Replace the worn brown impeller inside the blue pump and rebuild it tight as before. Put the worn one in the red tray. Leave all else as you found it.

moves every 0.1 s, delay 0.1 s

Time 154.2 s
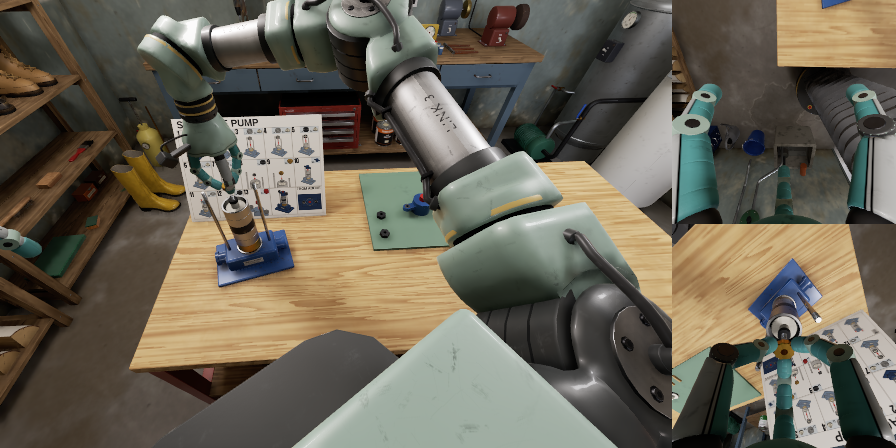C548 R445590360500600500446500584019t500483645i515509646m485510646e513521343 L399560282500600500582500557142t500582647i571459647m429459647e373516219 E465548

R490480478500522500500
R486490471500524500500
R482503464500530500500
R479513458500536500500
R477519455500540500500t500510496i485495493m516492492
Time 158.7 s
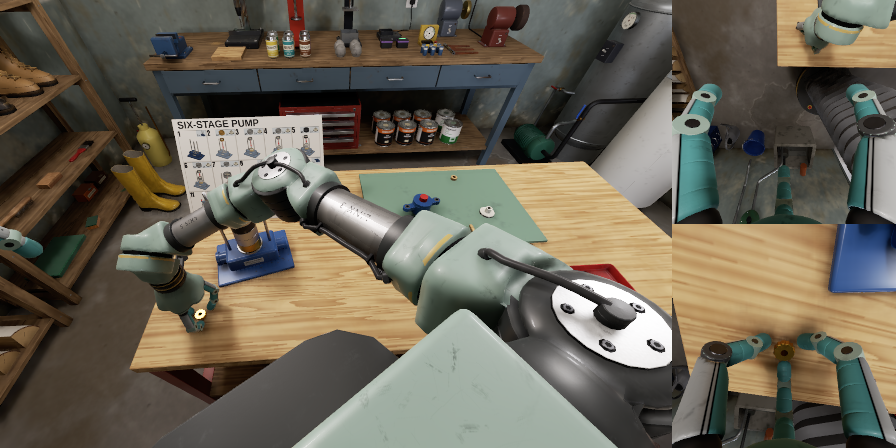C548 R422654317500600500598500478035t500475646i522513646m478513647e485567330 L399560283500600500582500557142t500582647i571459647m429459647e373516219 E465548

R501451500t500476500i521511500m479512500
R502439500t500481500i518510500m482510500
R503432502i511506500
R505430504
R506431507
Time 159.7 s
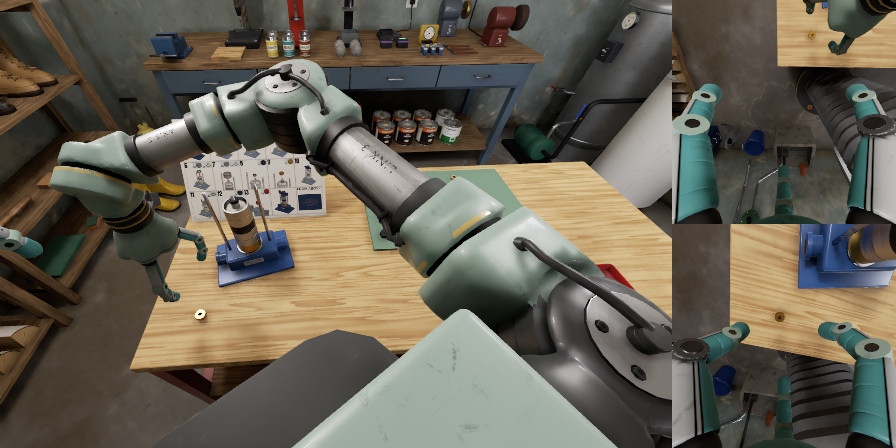C548 R424612321500600500598500478087t500448647i545526647m455526647e492538336 L399560283500600500582500557142t500582647i571459647m429459647e373516219 E465548

R515451524
R517455527
R519459530
R521463534
R524464540
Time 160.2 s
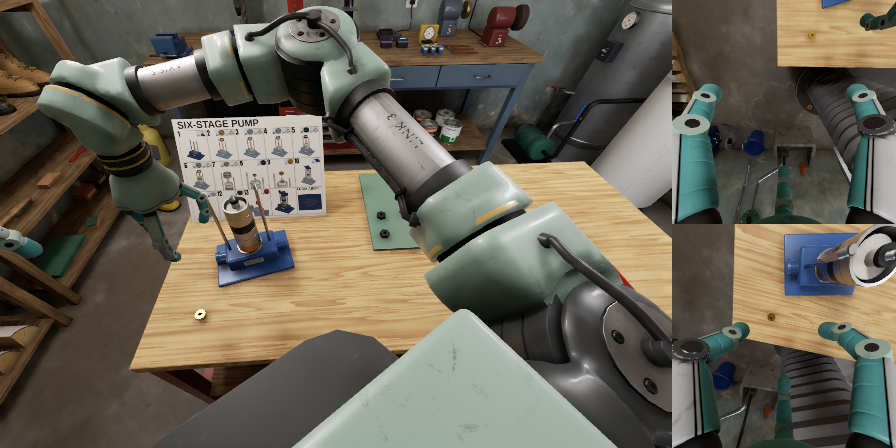C548 R429594331500600500598500479088t500448647i545526647m455526647e499526338 L399560283500600500582500557142t500582647i571459647m429459647e373516219 E465548

R527464546500499500500
R529466548
R529470546
R526480541
R522492536
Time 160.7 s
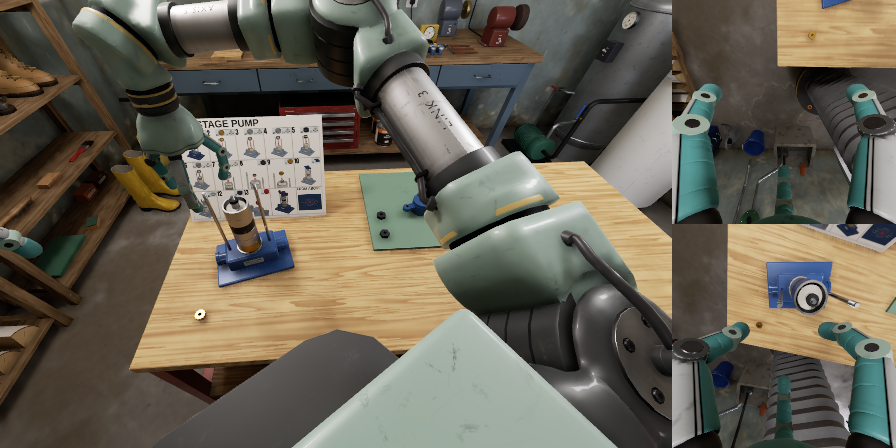C548 R439581348500600499598500480088t500448647i545526647m455526647e509519341 L399560283500600500582500557142t500582647i571459647m429459647e373516219 E465548

R517508527
R513522520
R509530511
R506531506
R503522502
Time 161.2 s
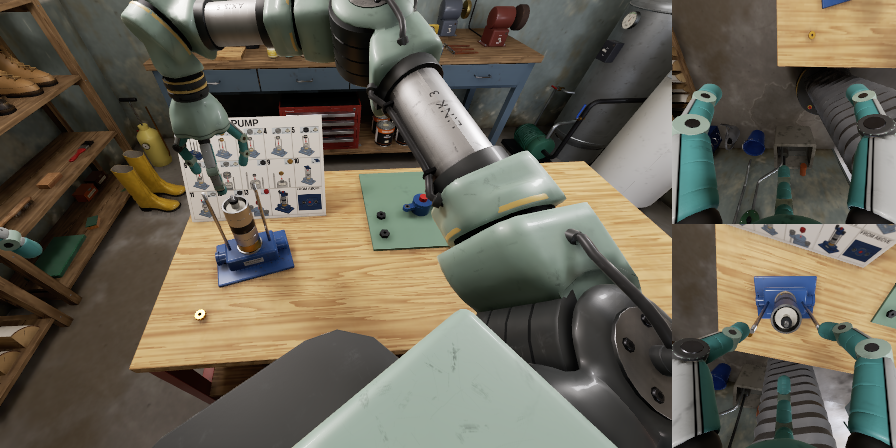C548 R445584359500600499598500480088t500448647i545526647m455526647e514521343 L399560283500600500582500557142t500582647i571459647m429459647e373516219 E465548

R502512500
hold
hold
hold
hold
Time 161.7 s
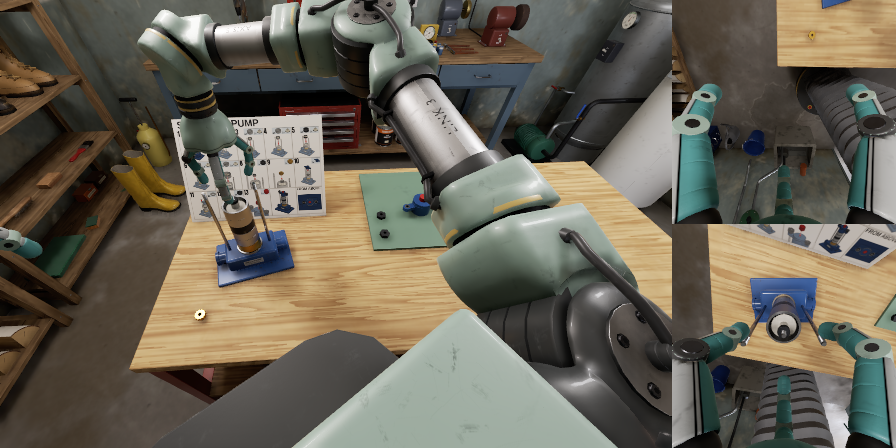C548 R445590360500600499598500480088t500448647i545526647m455526647e514524345 L399560282500600500582500557142t500582647i571459647m429459647e373516219 E465548

R501508499t500504500i496498500m503498500
R501516499t500505500m504498500
R502523499t500505500i496498500m504498500
R502525500t500505500i496497500m504498500
R502526500t500505500i496497500m504497500
R501526499t500505500i496497500m504497500
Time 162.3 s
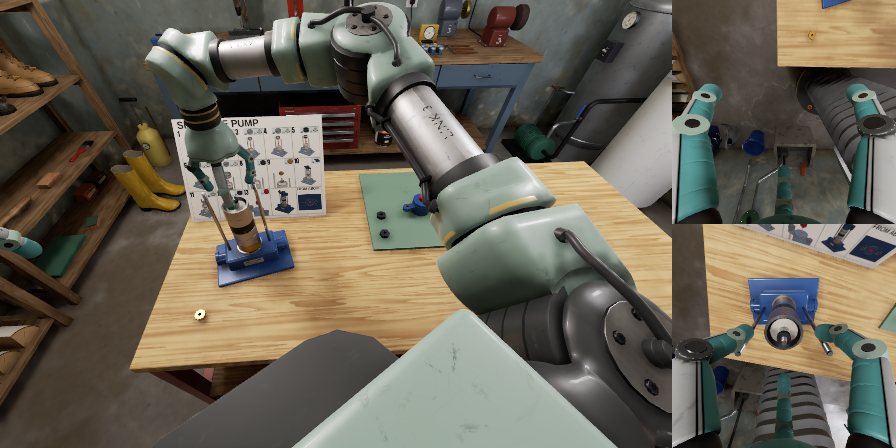C548 R445596360500600499598500480078t500454647i541524647m459524647e514528346 L399560283500600500582500557142t500582647i571459647m429459647e373516219 E465548

R501526499t500505500i495498500m504497500
R501525499t500505500i495498500m505498500
R502518499t500505500i495498500m505498500
Rt500505500i496497500m505498500
Rt500505500i495497500m505497500
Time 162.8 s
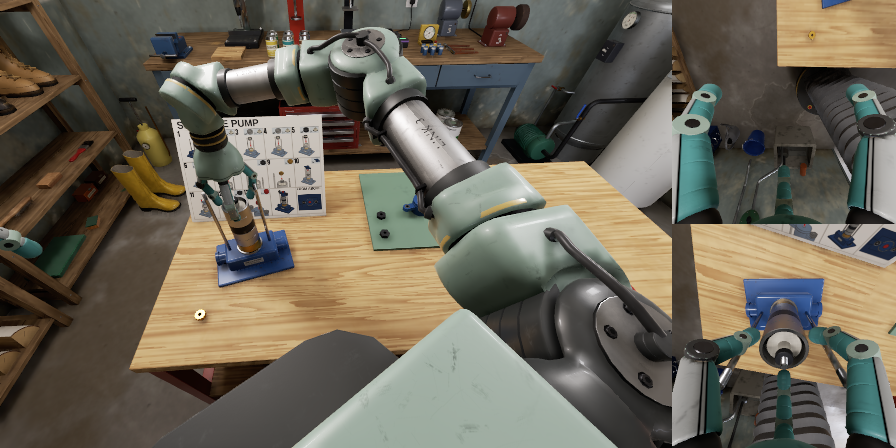C548 R445606360500600499598500480063t500462647i534520647m465520647e514534347 L399560282500600500582500557142t500582647i571459647m429459647e373516219 E465548

Rt500505500i495497500m505497500
Rt500500499i495497500m505497500
Rt500504499i496497499m504497499
Rt500510497i489494496m511494496
Rt500516496i482490493m517490493
Rt500516495i481490493m518489493
hold
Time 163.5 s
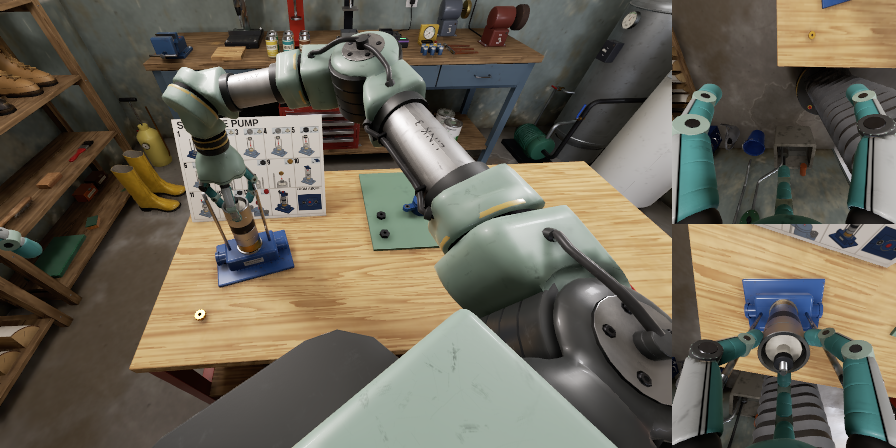C548 R445607360500600499598500480053t500466646i530517647m470518647e514535347 L399560282500600500582500557142t500582647i571459647m429459647e373516219 E465548

hold
R501492499i482489493
R501484499
R501472500
R501461499
R502450499
R503443499
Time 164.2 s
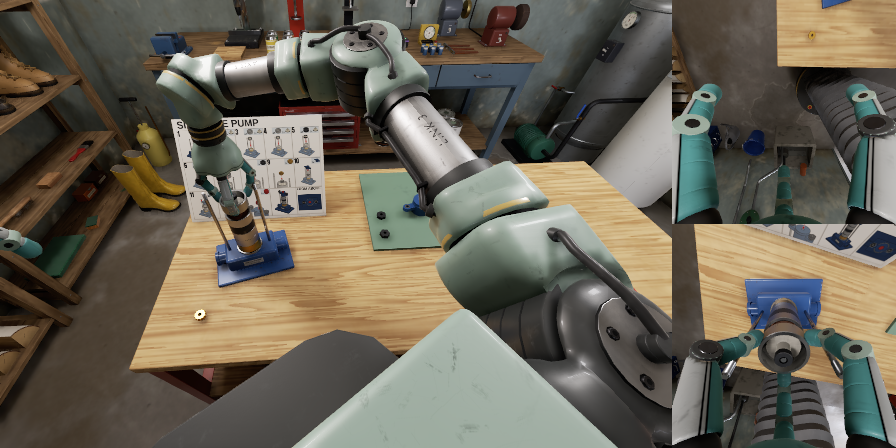C548 R445601360500600499598500480053t500466646i530517647m470518647e514531346 L399560282500600500582500557142t500582647i571459647m429459647e373516219 E465548

R510448500
R519458501
R535474503
R549488506
R560498507
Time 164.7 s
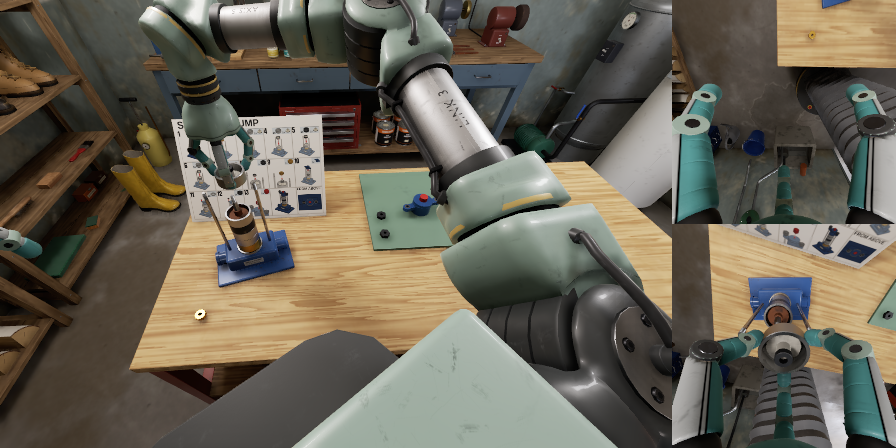C548 R450583361500600500598500480053t500466646i530517647m470518647e519520345 L399560282500600500582500557142t500582647i571459647m429459647e373516219 E465548

R564502508
R560505507
R553507505
R545511504
R539516503
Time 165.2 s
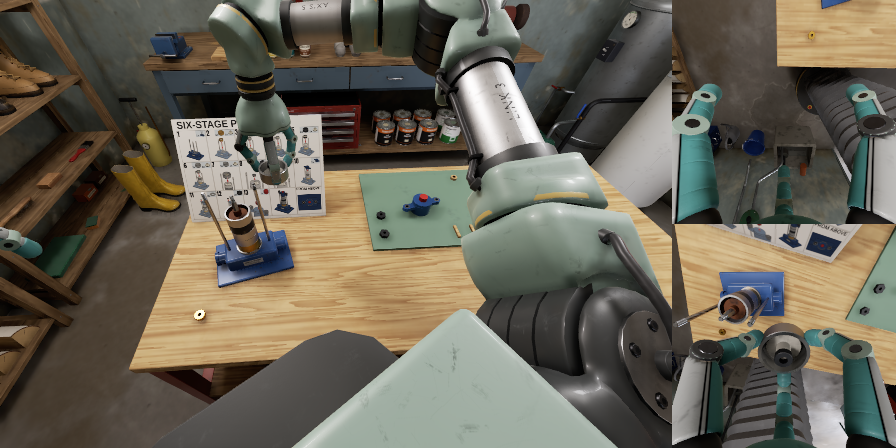C548 R472584364500600500598500480053t500466646i530517647m470518647e541520348 L399560282500600500582500557142t500582647i571459647m429459647e373516219 E465548

R535522503
R532527503
R528532502
R525537502
R522544501
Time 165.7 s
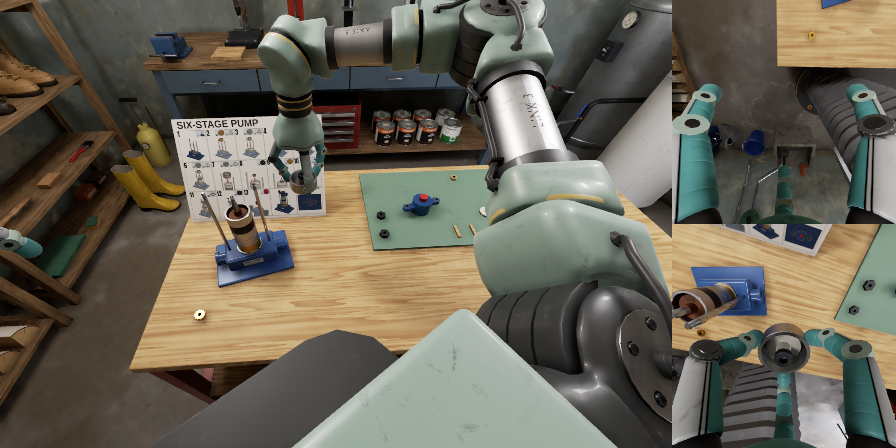C548 R485593366500600499598500480053t500466646i530517647m470518647e554525350 L399560283500600500582500557142t500582647i571459647m429459647e373516219 E465548

R519549501
R515555500
R511560500
R508565499
R505569499
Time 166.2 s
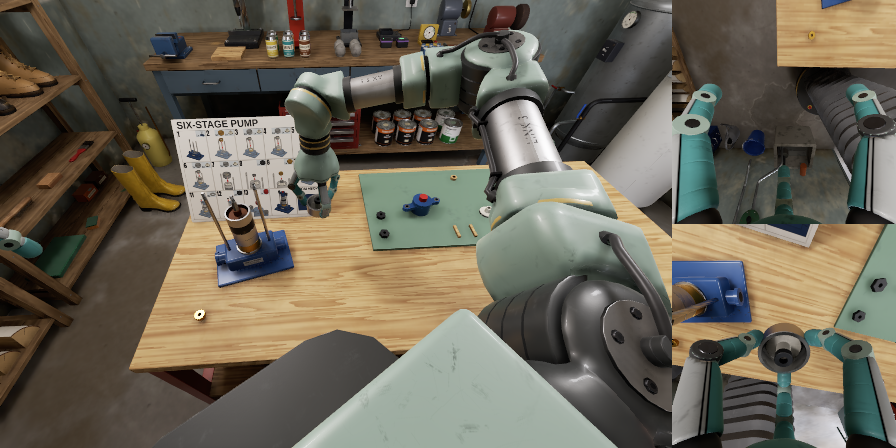C548 R492613367500600499598500480053t500466646i530517647m470518647e559537352 L399560283500600500582500557142t500582647i571459647m429459647e373516219 E465548

R503571499
R502570498
R501562498
R501551498
R501536498
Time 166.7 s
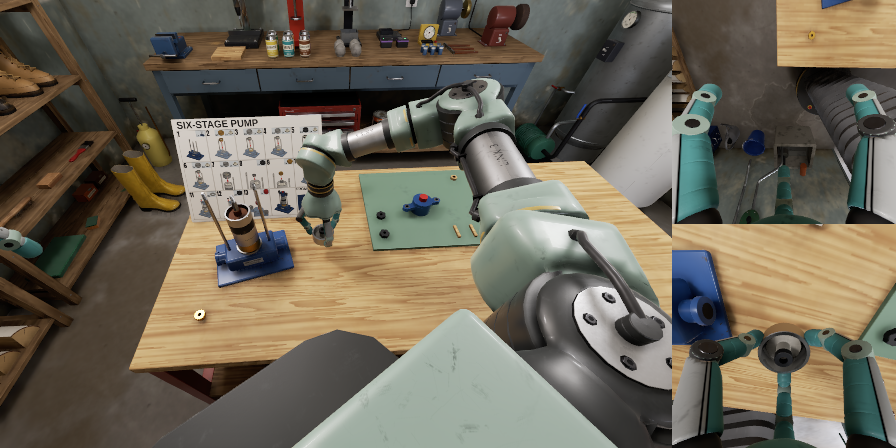C548 R494641367500600499598499480053t500466646i530517647m470518647e556552353 L399560283500600500582500557142t500582647i571459647m429459647e373516219 E465548

R501524498
R501513499
hold
hold
hold
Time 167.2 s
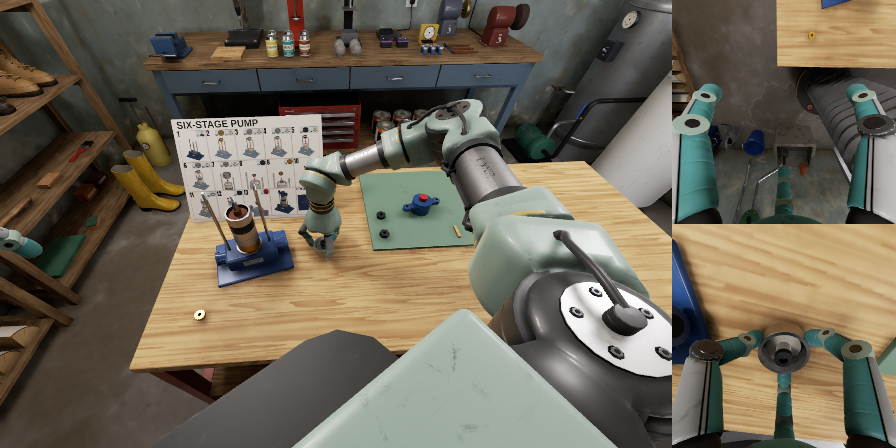C548 R494652366500600499598500480053t500466646i530517647m470518647e554559353 L399560283500600500582500557142t500582647i571459647m429459647e373516219 E465548

hold
hold
R500498498
R499498498
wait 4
Rt500507498i491494497m509494497
Rt500499500i499500500m501500500
Rt500499500i501501500m499501500
Rt500498500i502501500m498501500
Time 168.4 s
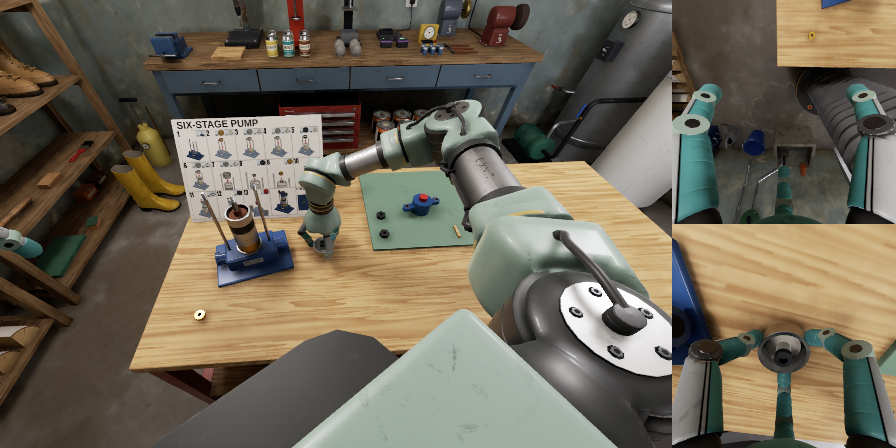C548 R493652366500600499598500480055t500464646i530518647m469518647e554559353 L399560283500600500582500557142t500582647i571459647m429459647e373516219 E465548

Rt500497500i503502500m497502500
Rt500492500i507504500m493504500
Rt500491500i508505500m492504500
hold
hold
hold
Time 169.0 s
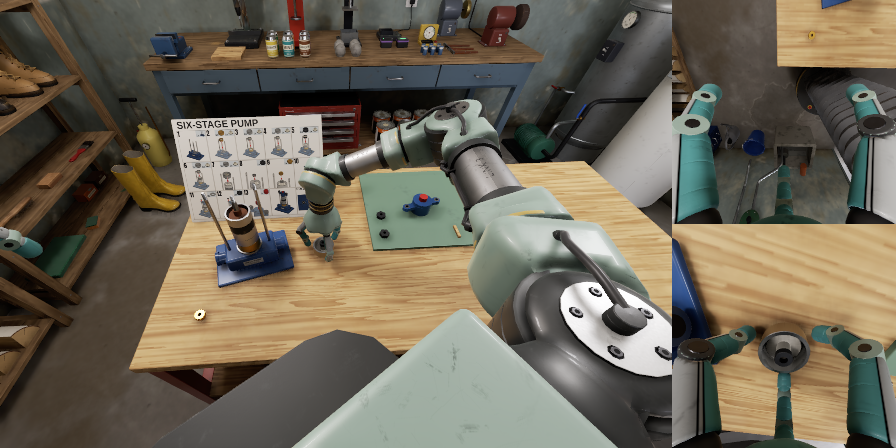C548 R493652366500600499598500480074t500455647i539523647m461523647e554559353 L399560283500600500582500557142t500582647i571459647m429459647e373516219 E465548

Rt500499500i501500500
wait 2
R500485499t500509500i493496500m507496500
R500471499t500512500i490494500m510494500
R500451499t500512500i489494500m511494500
R501438499t500512500i489494500m511494500
R500427499t500512500i489494500m511494500
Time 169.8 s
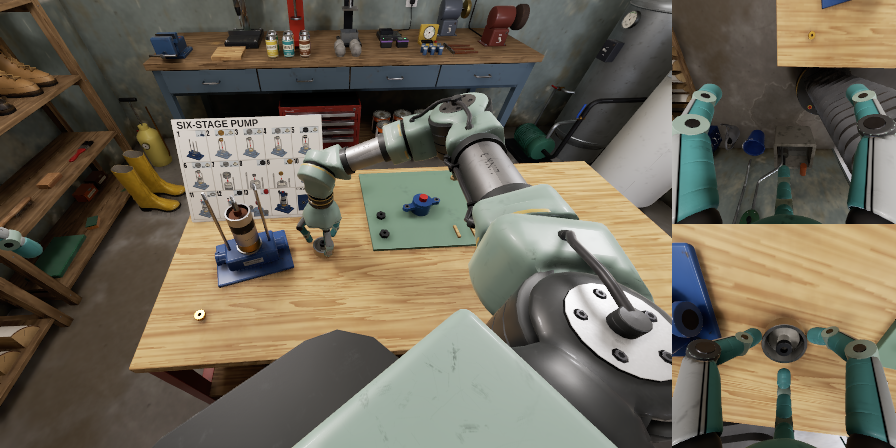C548 R493645366500600499598500480057t500464647i532518647m468518647e556555353 L399560283500600500582500557142t500582647i571459647m429459647e373516219 E465548

R500423499t500512500i489494500m511494500
R497424498t500502499i497498499m503498499
R496429497t500506498i491495497m509495497
R492434497t500501500i498499499m502499499
R489439497t500507498i492495497m508495497
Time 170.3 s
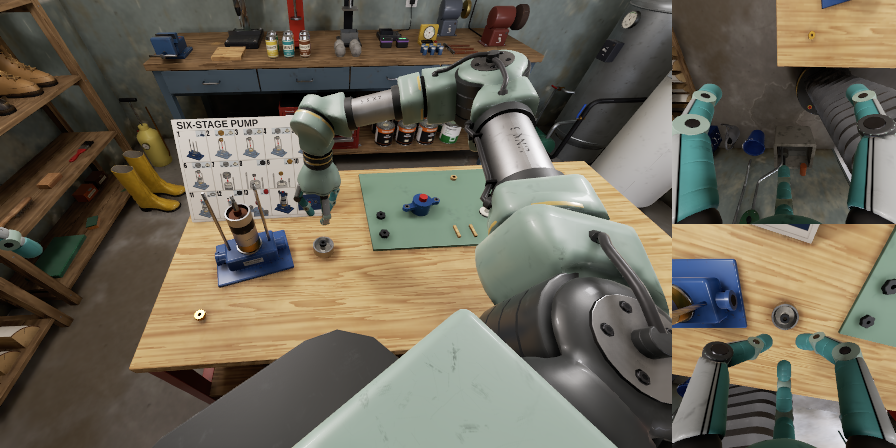C548 R492617367500600500598500480030t500477646i520512646m480512646e560540352 L399560283500600500582500557142t500582647i571459647m429459647e373516219 E465548

R485444497t500509497i488493495m511493495
R483450496t500499501i501500501m499500501
R479455495t500502500i497498500m503498500
R476460495t500496503i506504504m494503504
R472465495t500502499i497498499m503499499
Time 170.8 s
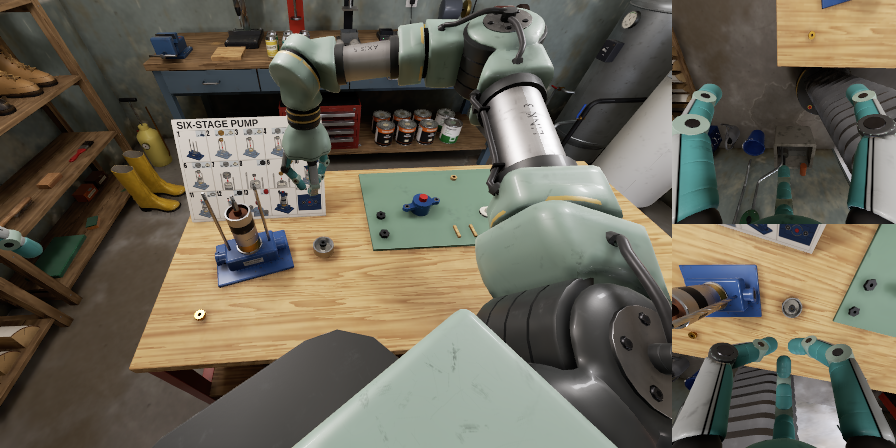C548 R487596366500600500598500480016t500482645i513507644m486508644e556528350 L399560283500600500582500557142t500582647i571459647m429459647e373516219 E465548

R469471495t500498501i504502502m496502502
R465477494
R461482493
R454487492
R448490491
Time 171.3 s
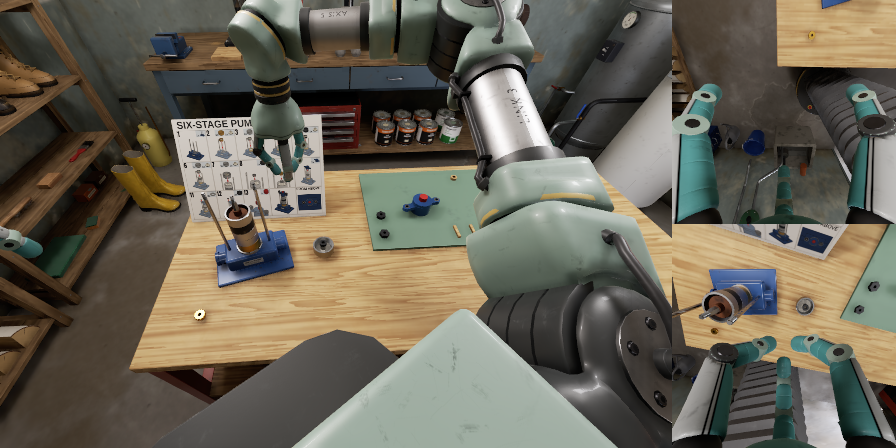C548 R474585364500600499598500480021t500481646i516509646m484509646e543522349 L399560283500600500582500557142t500582647i571459647m429459647e373516219 E465548

R441492490
R439494490
R446500491
R457509492
R473518495
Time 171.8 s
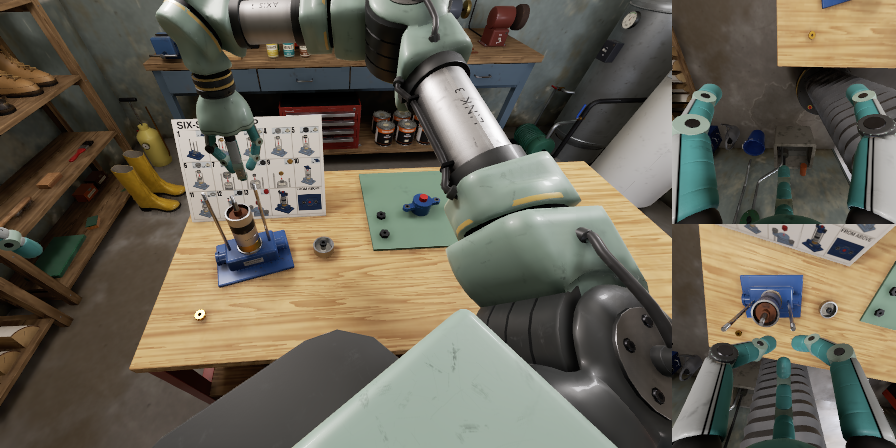C548 R452582361501600499598499480022t500481646i516509647m483509647e522521346 L399560283500600500582500557142t500582647i571459647m429459647e373516219 E465548

R486523497
R495518499
hold
R501503499
hold
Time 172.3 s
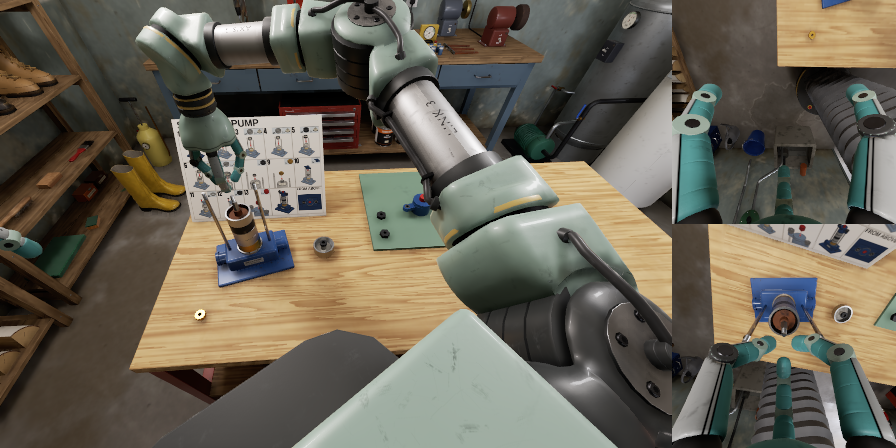C548 R445589360500600499598500480022t500481646i516509647m483509647e514525345 L399560282500600500582500557142t500582647i571459647m429459647e373516219 E465548

hold
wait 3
R502499500
R503499500
hold
hold
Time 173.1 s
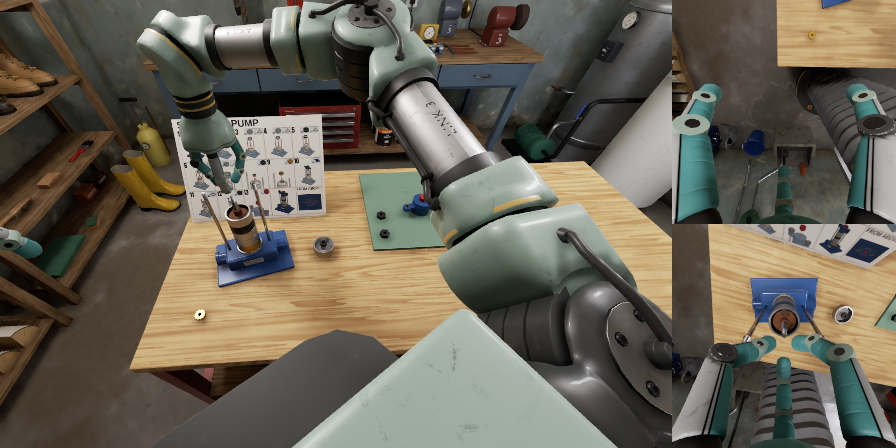C548 R445590360500600499598500480022t500481646i516509647m483509647e514526345 L399560282500600500582500557142t500582647i571459647m429459647e373516219 E465548

R502499499
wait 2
R501511499500507500500
R501523499500514500500
R501534499500517500500
R501538499500515500500
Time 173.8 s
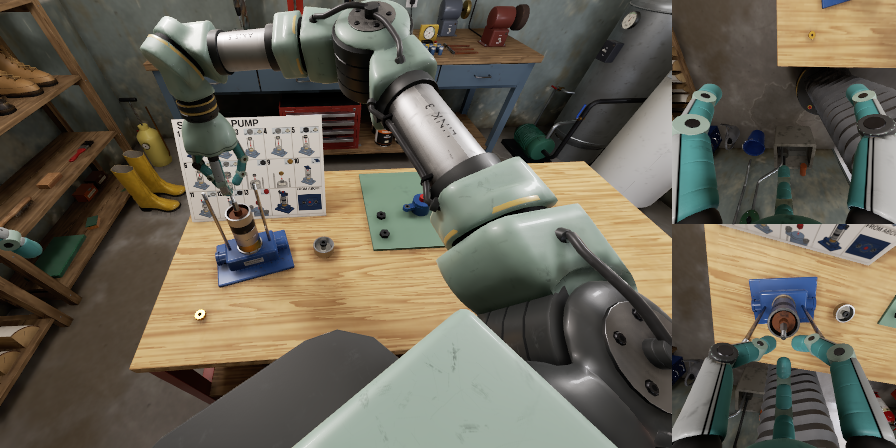C548 R445592360500600499597500474022t500481646i516509647m483509647e514527346 L399560283500600500582500557142t500582647i571459647m429459647e373516219 E465548

R501537499
R502533499
R502526499
R502519499
R501512499
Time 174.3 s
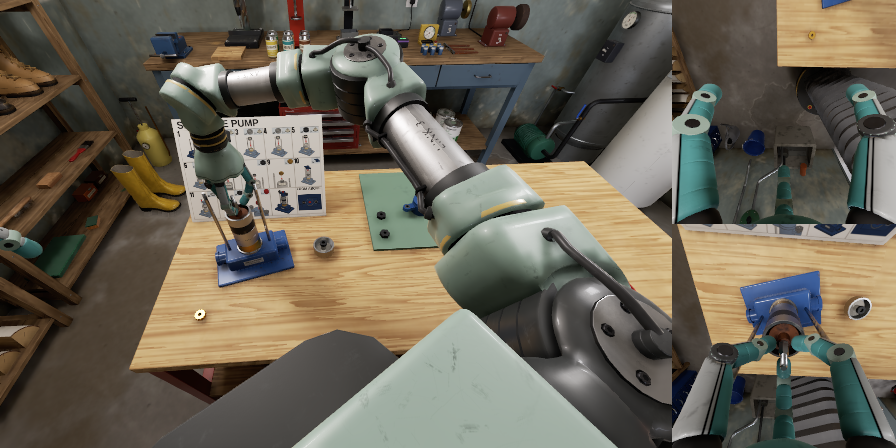C548 R445606360500600499592499462022t500481646i516509647m483509647e514536347 L399560282500600500582500557142t500582647i571459647m429459647e373516219 E465548

hold
hold
hold
hold
Rt500504500i496498500m504498500
hold
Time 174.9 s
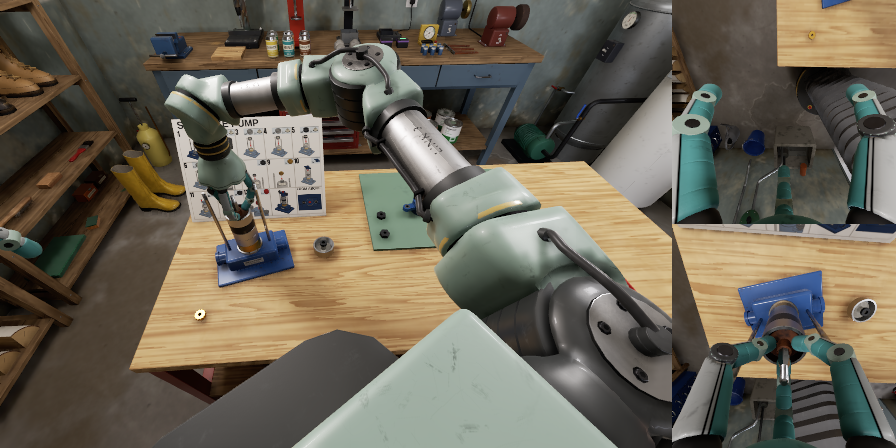C548 R445610360500600499592500462022t500481646i516509647m483509647e514538348 L399560282500600500582500557142t500582647i571459647m429459647e373516219 E465548

Rt500504500i495497500m504498500
Rt500504500i495497500m505498500
R502498499t500501500i498499499m502499499
Rt500504498i494496496m506497497
Rt500507496i490494493m510494494
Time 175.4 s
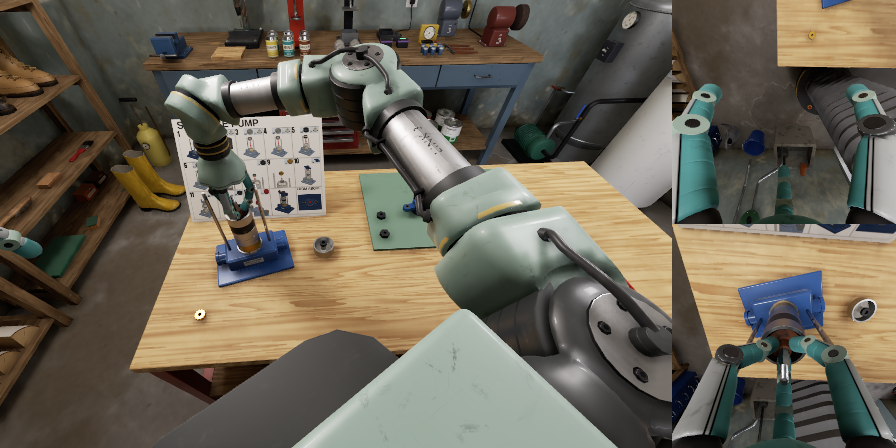C548 R445610360500600499592500462015t500485647i513507648m487508647e514538348 L399560282500600500582500557142t500582647i571459647m429459647e373516219 E465548

Rt500508496i488494494m510494494
Ri489495494
Rt500505498i493497497m506496497
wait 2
R501493499i492497496
R501487499
R501482499
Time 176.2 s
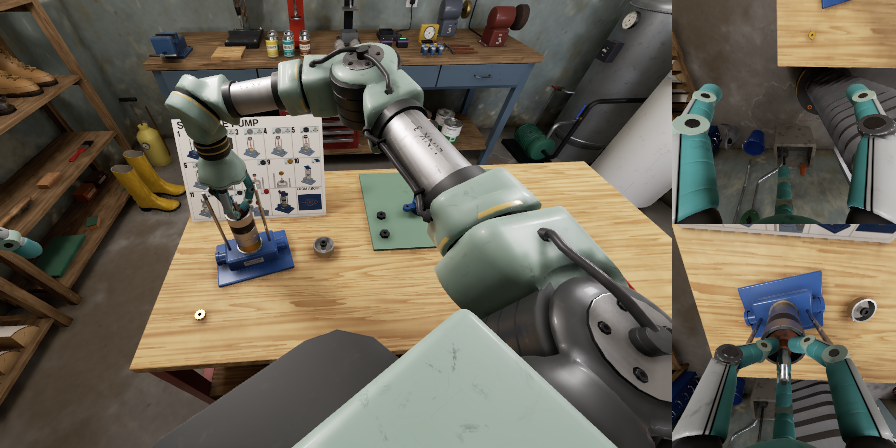C548 R445609360500600499592500462013t500485646i513507647m488507646e514538348 L399560282500600500582500557142t500582647i571459647m429459647e373516219 E465548

R502479499
R502476499
R502474499
R501470499
R501466499
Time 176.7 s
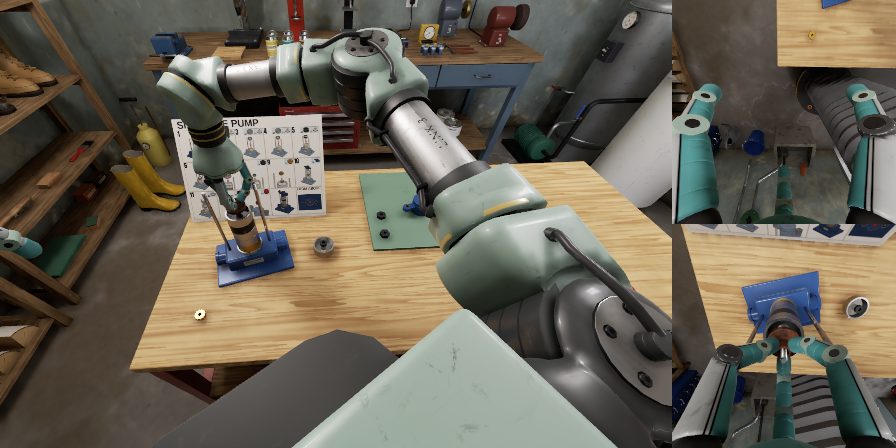C548 R445602360500600499592500462013t500485646i512507646m488507646e514533347 L399560282500600500582500557142t500582647i571459647m429459647e373516219 E465548

R501461499
R502457499
R502455499
R502457499
R501468499
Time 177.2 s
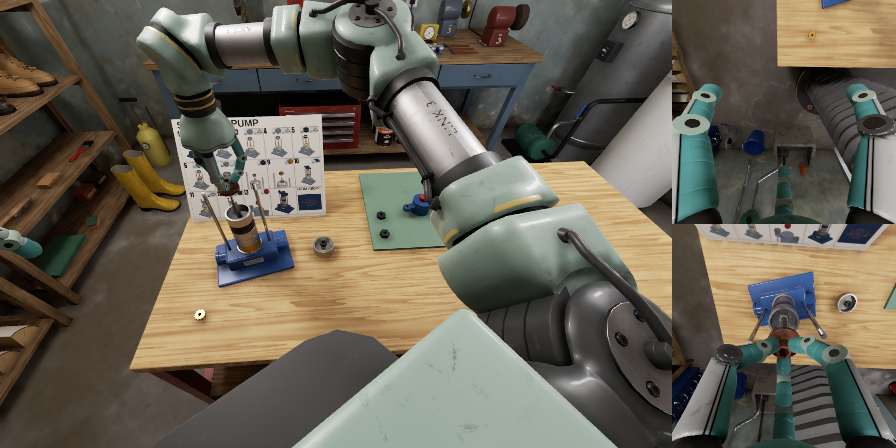C548 R445587360500600499592500462012t500485646i512507646m488507646e514524345 L399560282500600500582500557142t500582647i571459647m429459647e373516219 E465548

hold
R501492499
Rt500505497m505495496
hold
hold
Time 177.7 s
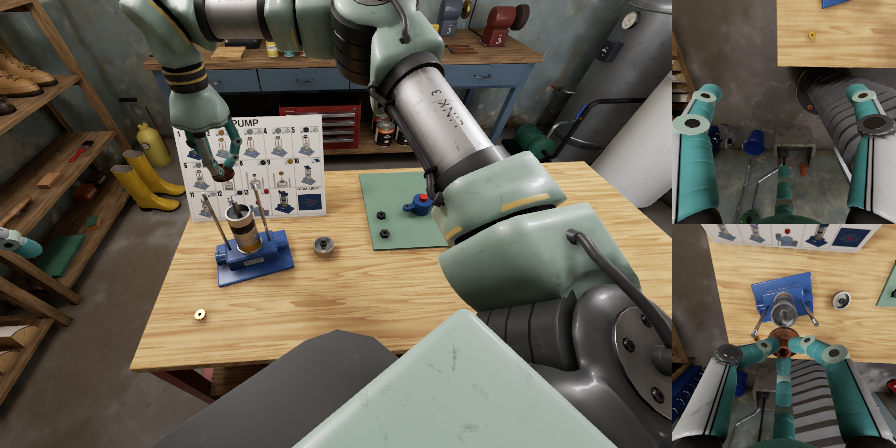C548 R445580360500600499592500462012t500485646i512507646m488507646e514520343 L399560283500600500582500557142t500582647i571459647m429459647e373516219 E465548

hold
B497495498
B493486496
B488476493
B483468489
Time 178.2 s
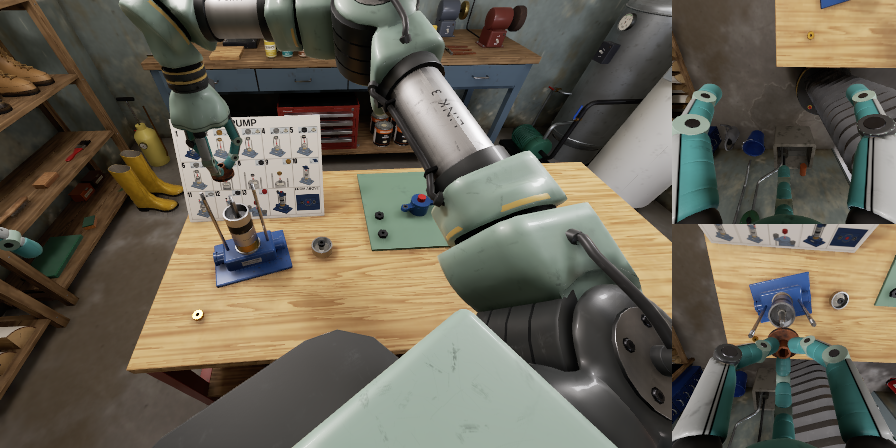C548 R446580360501600499592499462013t500485646i512507646m487506646e516520343 L400560283501600500582499557142t500582647i571459647m429459647e375516219 E465548

B478459486
B474452484
B471447483
B469444481
B468441481
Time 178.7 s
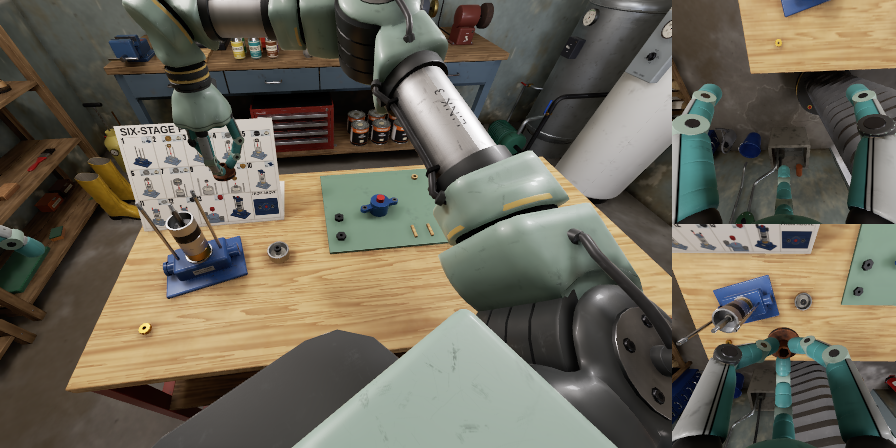C548 R446579360500600499592500462013t500485646i512507646m487506646e515520343 L400560282500600500582500557142t500582647i571459647m429459647e374516219 E465548

B467440480
B468441481
Ri494496497m506496498 B470445481
B472449483
B475455485
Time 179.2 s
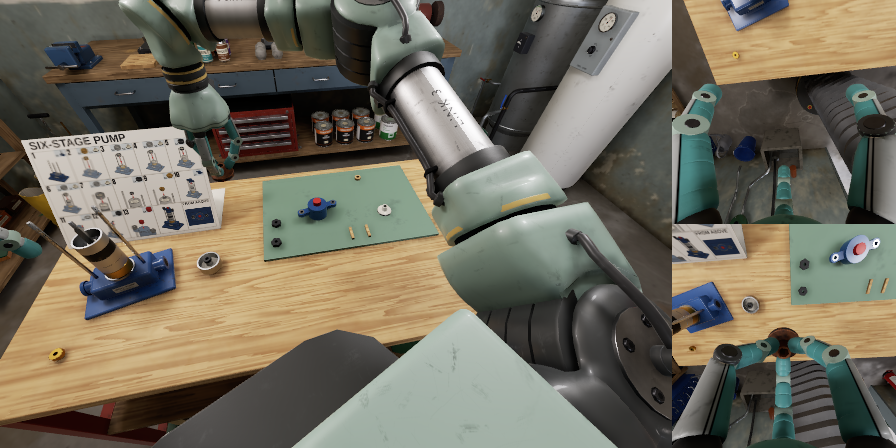C548 R445579360500600499592500462013t500485646i512507646m487506646e513520343 L399560282500600500582500557142t500582647i571459647m429459647e372516219 E465548

B480462488
B484470490
B489479493
R498499498 B494490496
hold
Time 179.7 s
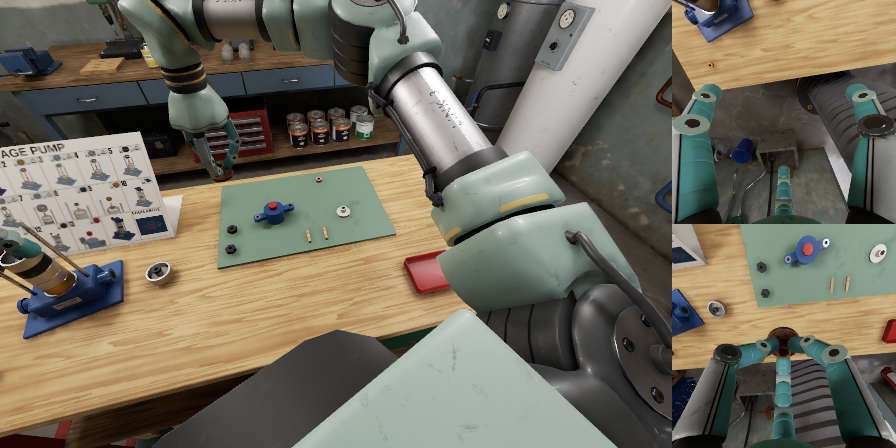C548 R444580360500600499592500462013t500485646i512506646m487506646e512520343 L398560283500600500582500557142t500582647i571459647m429459647e371516219 E465548

hold
hold
hold
hold
hold
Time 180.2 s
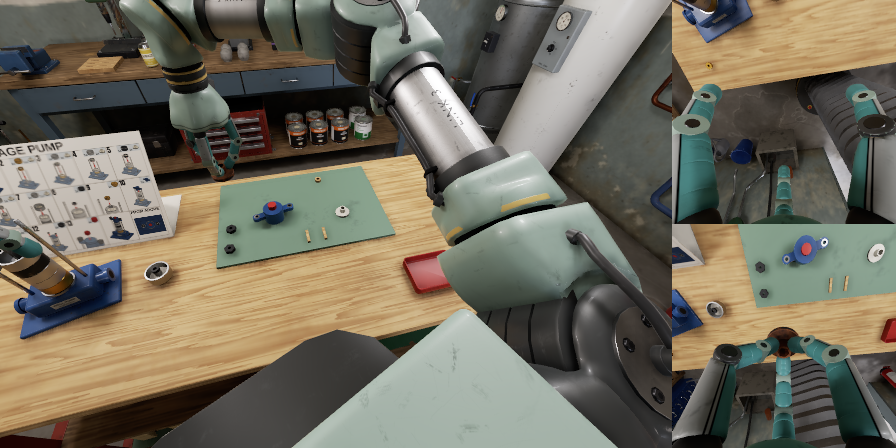C548 R445580360501600499592499462013t500485646i512506646m487506646e515520343 L399560283500600500582500557142t500582647i571459647m429459647e374516219 E465548

hold
hold
hold
R506501498
R513503498500501500500
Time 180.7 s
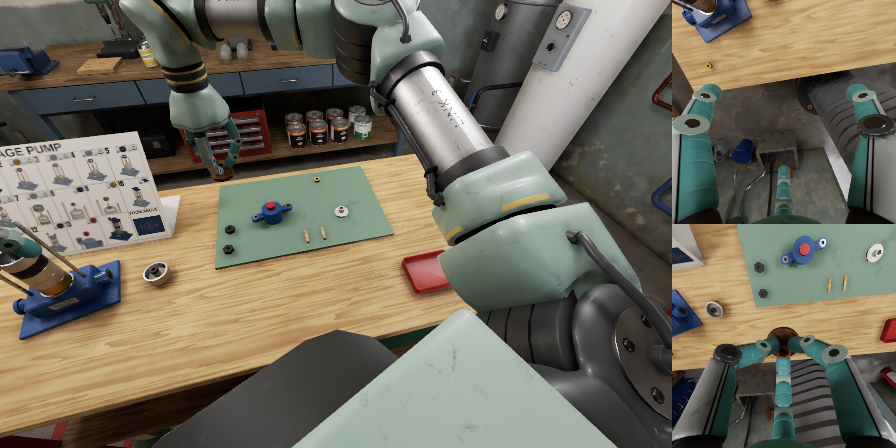C548 R445579360500600499592500462013t500485646i512506646m487506646e514520343 L399560283500600500582500557142t500582647i571459647m429459647e373516219 E465548

R519505498
R521506497500502500500
R521507497
R521507497500502500500
R522508497500502500500
